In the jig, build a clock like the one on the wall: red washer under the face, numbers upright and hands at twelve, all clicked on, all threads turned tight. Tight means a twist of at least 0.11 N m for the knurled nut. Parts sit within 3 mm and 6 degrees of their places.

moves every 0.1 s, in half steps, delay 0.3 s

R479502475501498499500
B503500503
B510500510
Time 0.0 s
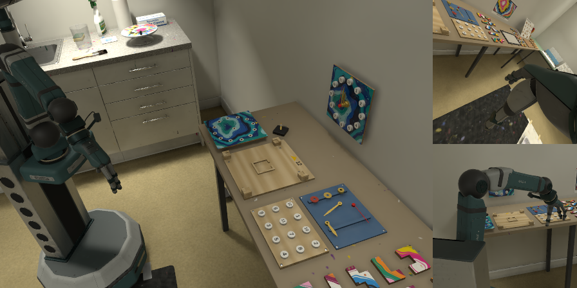C537 R402662431500600500569500428096t515488623i521606624m504606625e317592504

B521500520
B531501530
R491506483 B541501539
B549502545
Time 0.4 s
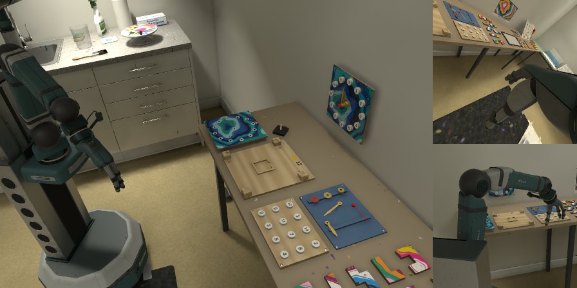C537 R405662432500600500571500429096t515488623i521606624m504606625e318592504

R509504503 B556503552
B561503558
R512504511499500501500 B566504561
B569504566
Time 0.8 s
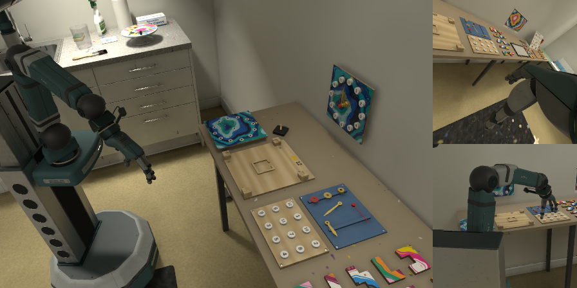C537 R430662439501600501579500439096t515488623i521606624m504606625e336592505

R477502446 B567504563
B566504561
B564504559
B561503555
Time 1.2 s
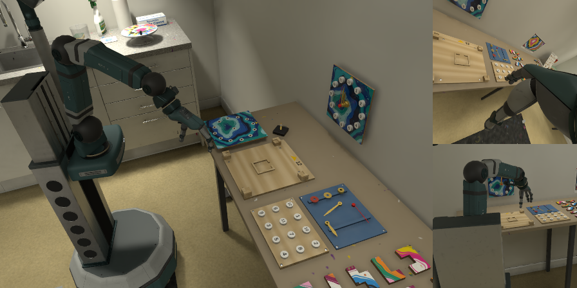C537 R473662469500600500589500455096t515488623i521606624m504606625e365592510

B554503549
B547502544
R484496474 B539502536
B530501527
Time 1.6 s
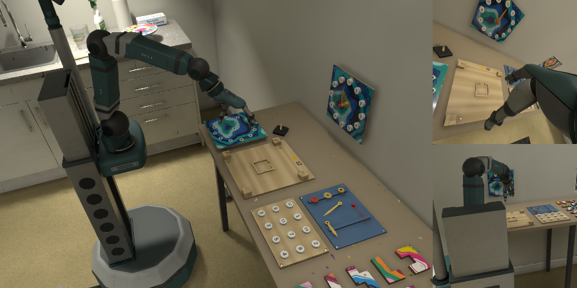C537 R506662498500600500596500471096t515488623i521606624m504606625e393592520

B519501517
R476488491 B508501508
B502501505
B500501509
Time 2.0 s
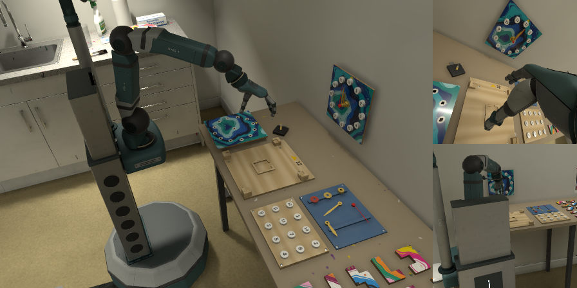C537 R524663515499600500598501481096t515488623i521606624m504606625e405592530

B500501518
B500501526
R510510469 B500501533
B500501539
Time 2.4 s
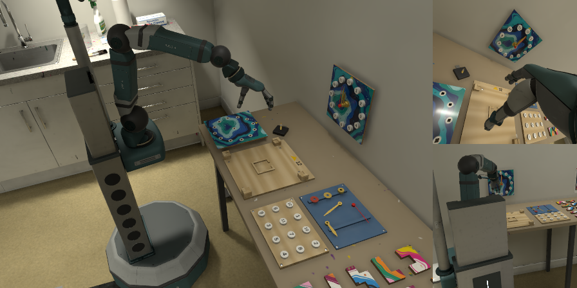C537 R522661521501600500599499483096t515488623i521606624m504606625e407592531

B500501545
B499501551
B499501556
B499501561
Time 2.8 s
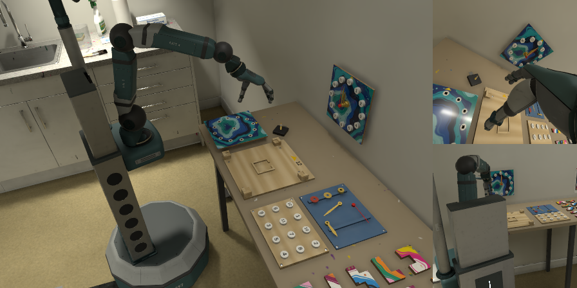C537 R524662536500600500600500493096t515488623i521606624m504606625e411592533

R477488484 B499501567
B499501572
B500501577
B500501579
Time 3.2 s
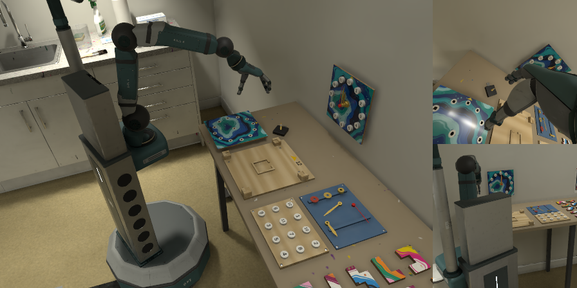C537 R522663557499600500599501511096t515488623i521606624m504606625e406592537

B500501581
B500501582
B500501584
B499501586
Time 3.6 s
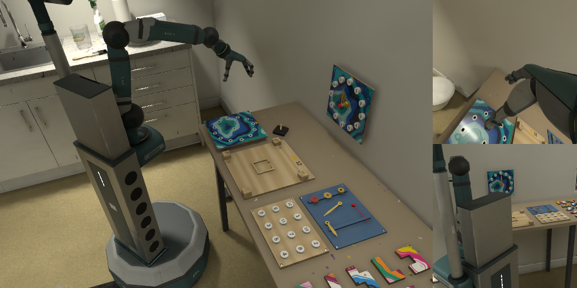C537 R507661589501600500594499534096t515488623i521606624m504606625e402592541

R484486477 B498501586
B498501586
B499501584
B500502580
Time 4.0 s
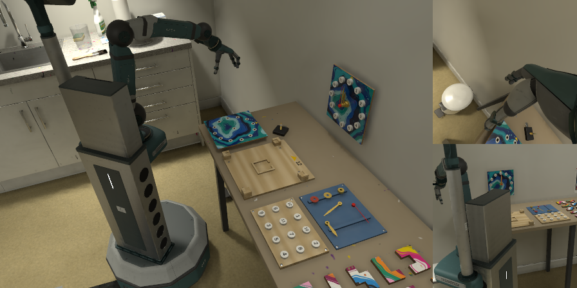C537 R492663617499600500583501556096t515488623i521606624m504606625e398592545

B500502577
B499502573
B499502569
B499502566
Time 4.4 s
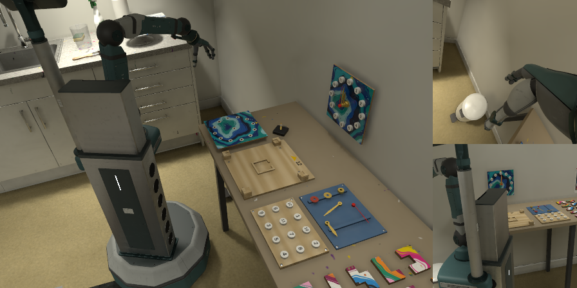C537 R464662641500600500566500575096t515488623i521606624m504606625e392592547

B499502561
B498502554
R512500490 B498502548
B498502543
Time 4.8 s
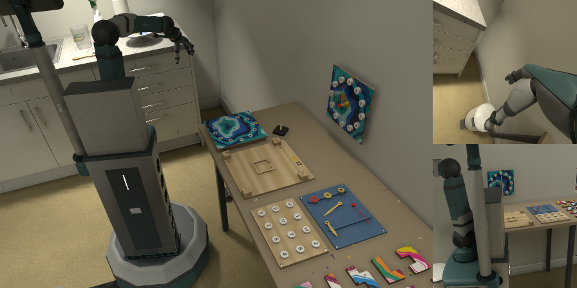C537 R440662655500600500550500587096t515488623i521606624m504606625e388592548

B499502536
B499503528
B499503521
R512502492 B499503514
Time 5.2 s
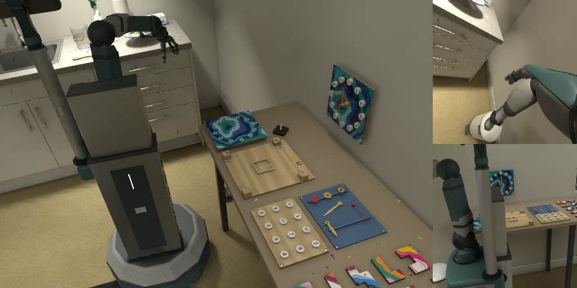C537 R421662661500600500537500593096t515488623i521606624m504606625e384592548

hold
R512500492 B496503501
R512500492 B490503499
B482503503
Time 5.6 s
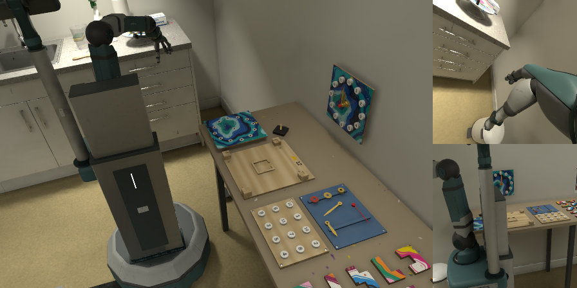C537 R414662663500600500532500595096t515488623i521606624m504606625e383592548

B474502508
B466502512
B459501513
B451501515
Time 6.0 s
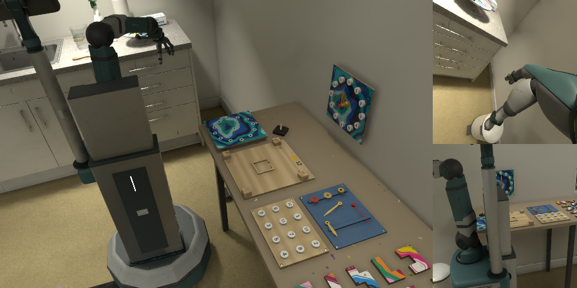C537 R418662657500600500534500594096t515488623i521606624m504606625e384592544

R512500490501500501500 B445500515
B441500513
R511500494 B437499511
B434499509
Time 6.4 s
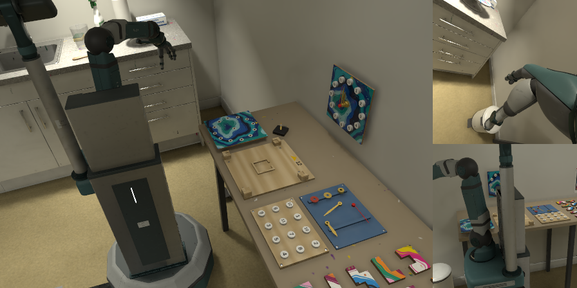C537 R423662639500600500534500594096t515488623i521606624m504606625e389592528

B431498508
B430498507
B429498505
B427498504
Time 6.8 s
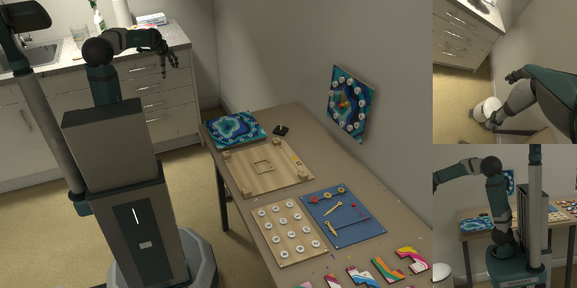C537 R429662613499600500534500594096t515488623i521606624m504606625e395592502

B429498502
B433498501
B435498499
B439498497
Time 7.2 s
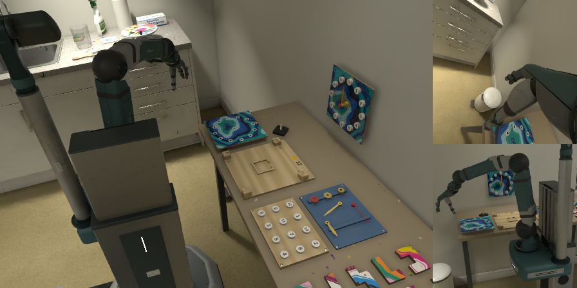C537 R442663582497600500532501595096t515488623i521606624m504606625e403592472

B444498497
B450499496
B456499495
B463499497
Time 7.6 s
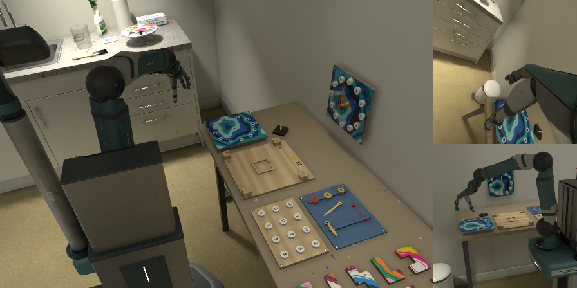C537 R447662555498600501531500595096t515488623i521606624m504606625e410592445

B470499499
B478499498
B486499497
hold
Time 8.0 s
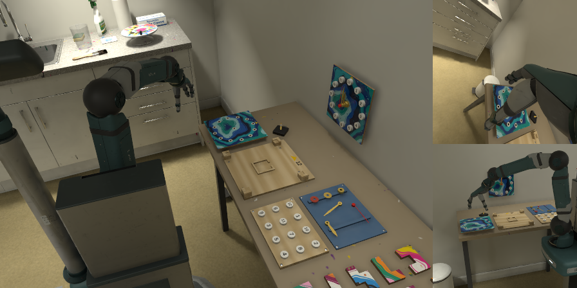C537 R452662537498600501531500595096t515488623i521606624m504606625e415592426

hold
hold
hold
hold
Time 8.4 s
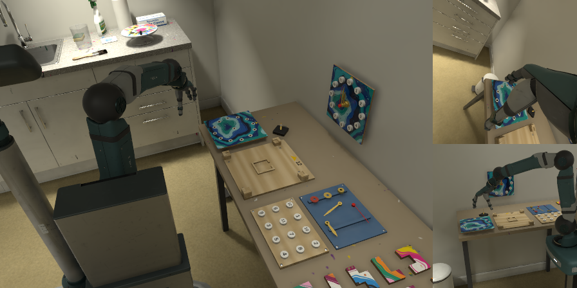C537 R455662532498600501532500595096t515488623i521606624m504606625e417592419

hold
hold
hold
hold
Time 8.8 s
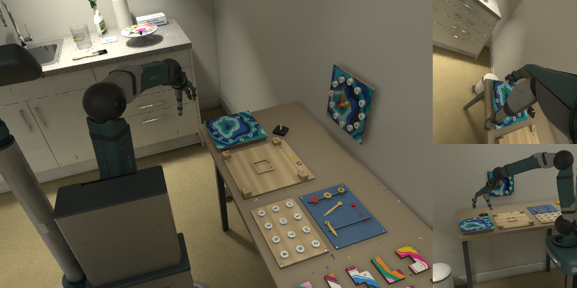C537 R455662532498600501532500595096t515488623i521606624m504606625e417592419

R489496523500506497500t500510501i500490501m500489500 B500500500
R514490538500510497500t500512501i500488501m500488500
R536492553500512497500t500512501i500487501m500488500
R550492561498512496500t500505500i500496500m500495500
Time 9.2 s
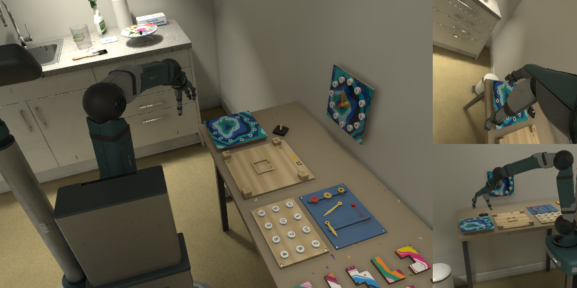C537 R455662533498600501532500595096t515488623i521605624m504606625e417592419

R562498563498514496500t500501500m500499500
R569504561501514496500t500510501i500494500m500497500
R570510557501514496500t500502500i500498500
R574516553500514497500t500512500i500494500m500496500
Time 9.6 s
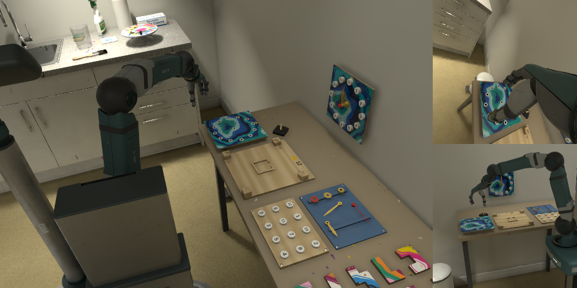C537 R470659543498600501539500592077t515501624i521592626m504593625e422593430

R577522547500514497500t500497500i500502500m500499500
R579524541500514497500t500497500
R579526533500514497500
R582532527500514497500
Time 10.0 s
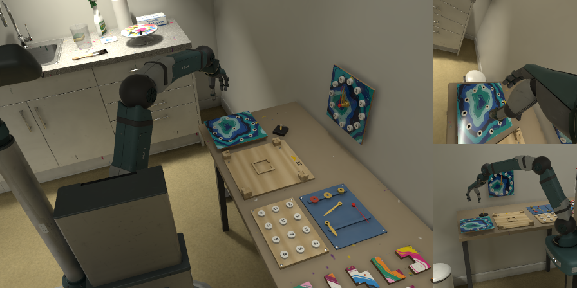C537 R490662553498600501548500588066t515508625i521588626m504590625e431599444

R583536523500514497500
R583538517500514497500
R582542508500514497500
R581546501500514497500
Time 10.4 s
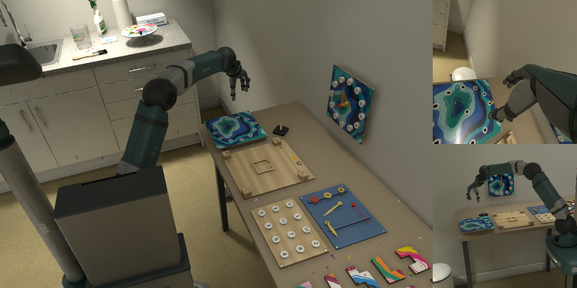C537 R512668558498600500556501583072t515503625i521591626m504590625e443608455

R579548494500514497500
R577550487500514497500
R573552481500514497500
R566552479500512497500
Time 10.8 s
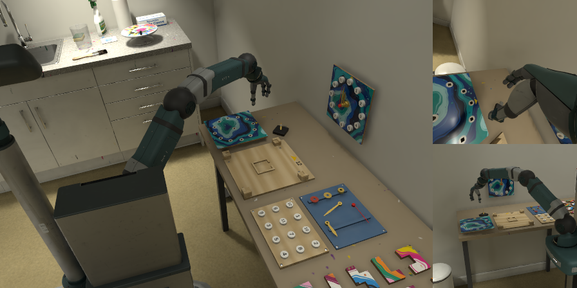C537 R533677558498600500564501577072t515503625i521591626m504590625e455620463

R549542480500510497500
R529532483500508497500
R504516490
R487508496
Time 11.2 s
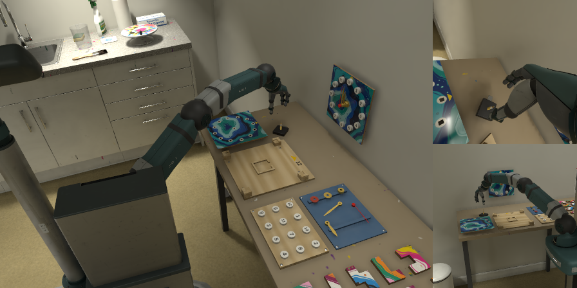C537 R552687554499600500570501571072t515503625i521591626m504590625e466633466

hold
hold
hold
hold
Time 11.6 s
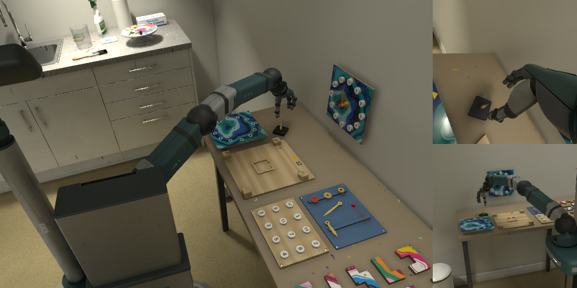C537 R556690552499600501572500570072t515503625i521591626m504590625e470639466

hold
R474514498496494496500
R469528498494488492500
R467536497493486490500
R467540497491484489500
R473546500491488492500
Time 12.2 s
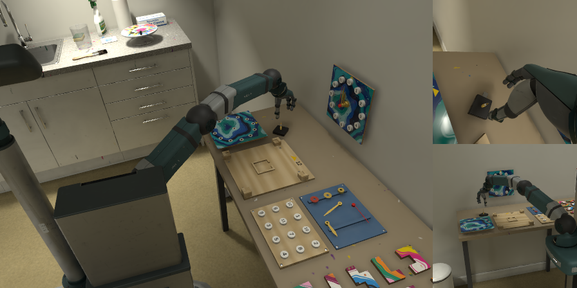C537 R556692552501600499569500572072t515503625i521591626m504590625e469638466

R476550502494492495500
R480556504496496496500
R482554505
R483548506
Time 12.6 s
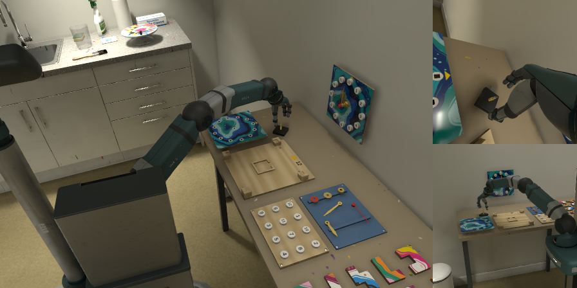C537 R553700550507600494561500579072t515503625i521591626m504590625e467634465

R485540505
R486522506
R486508506
hold
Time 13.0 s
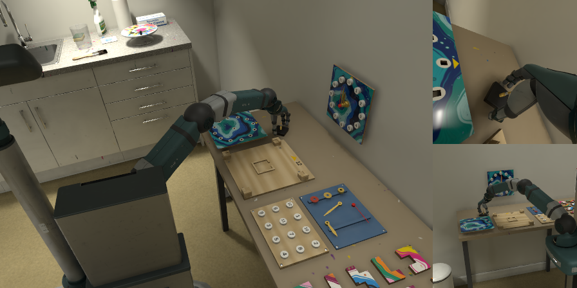C537 R553711550507600494560501580072t515503625i521591626m504590625e468636466

hold
Rt500503500i500496500m500495500
hold
Rm500495500
Rt500503500i500496500m500495500
Ri500496500m500495500
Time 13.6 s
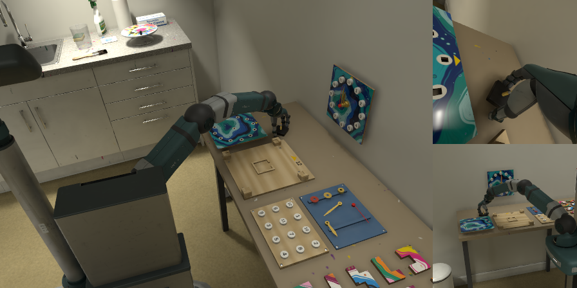C537 R553713550508600494560500580071t515503625i521590626m504590625e468637466

Rt500503500i500496500m500495500
Rt500503500i500496500m500501500
Rt500503500i500495500
Rt500503500
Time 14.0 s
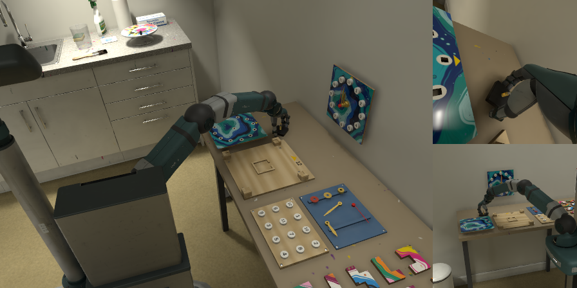C537 R553713550508600494560500580063t515507625i521587625m504584625e468637466

Rt500503500i500495500
Rt500503500i501495500
Rt500503500i501495500
Rt500500499i500499500m500499500
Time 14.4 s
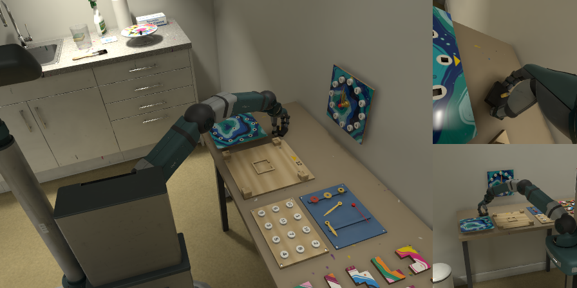C537 R553713550508600494560500580058t515510625i521582625m504584625e468637466

Rt500506499i500496499m500497499
Rt500512498i500492499m500495499
Rt501516498i500490499m500495499
hold
Rt501516499i499488499m500495500
Ri499487499
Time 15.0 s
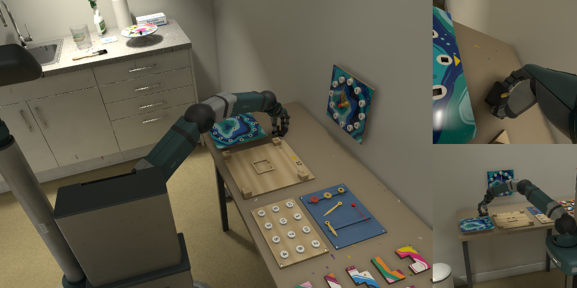C537 R553713550508600494560500580052t515513624i521579625m504581625e468637466

Rt501516498
hold
R485494505
R485476505
R485460502
R480458498
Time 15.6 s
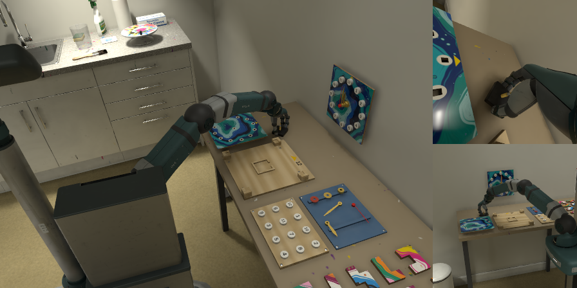C537 R553713550508600494560500580051t515513624i521579625m504580625e468637466

R477464495
R476468488
R477476478499504499500
R480488465500506500500
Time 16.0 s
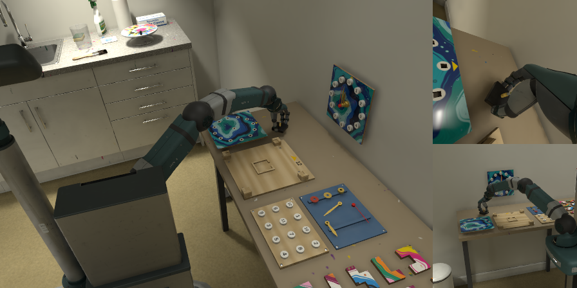C537 R552706549508600494560500580051t515514624i521579626m504581625e467633465

R483498448500508500500
R482500426500512500500
R480500410500514500500
R481500403500516500500
